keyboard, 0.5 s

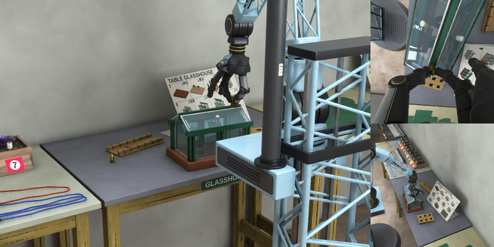R 179 569 2080, -5 100 5, -66 -7 75, 7, tips 0 -16 175, 30 94 176, 0 15 178, -30 95 176. Base. Camera 792, 0 31 95, 100 1 0

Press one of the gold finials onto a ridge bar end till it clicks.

> f1 z4 thumb 0 -20 8 index 0 1 0 middle 0 31 14 ring 0 1 -1
